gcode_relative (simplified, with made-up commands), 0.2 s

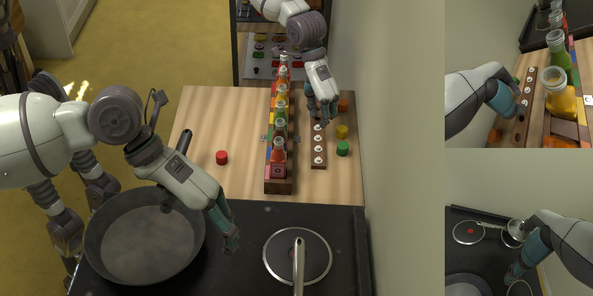R 805 -245 324, 0 0 -100, 100 0 0, 119, tips 21 -14 152, 30 130 154, 6 130 155. L 748 384 60, 0 0 -100, -88 47 0, 13, tips 21 -34 153, 23 -81 155, 8 -54 93. Base. Camera 1191 -673 1084, -42 56 -71, 83 55 -5

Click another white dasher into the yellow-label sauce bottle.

T2 G91 G1 X-0.2 Y0.0 Z-3.9 A0.0 B0.0 C0.0 S12.6
T2 M100 (thumb) 0.0 -1.6 0.0
T2 M100 (index) 0.1 2.1 0.0
